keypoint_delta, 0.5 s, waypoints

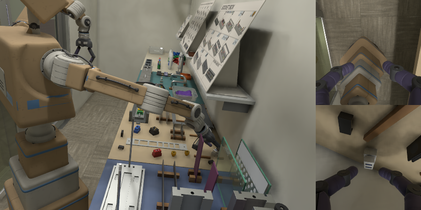R 344 573 871, 60 74 31, -58 13 81, 33, tips 0 -25 146, 0 24 146. L -402 344 1282, 0 100 0, 100 0 -1, 45, tips 0 31 146, 0 -31 146. Base. Camera 627, 5 40 91, 99 -12 0

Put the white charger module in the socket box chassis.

R519524511499502501498502500t500500500i500500500 L500500500504500500495500500t500500500i500500500 B500500500
